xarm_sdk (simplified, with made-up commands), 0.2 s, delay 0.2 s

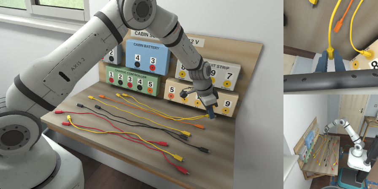R 675 -336 97, 26 -33 -91, 79 61 0, 15. Camera -70 -435 547, 75 47 -48, 55 -83 6
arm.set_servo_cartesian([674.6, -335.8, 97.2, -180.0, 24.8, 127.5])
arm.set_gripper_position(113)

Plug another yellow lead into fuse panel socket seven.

arm.set_servo_cartesian([664.2, -285.5, 165.0, -180.0, 24.5, 144.9])
arm.set_gripper_position(0)
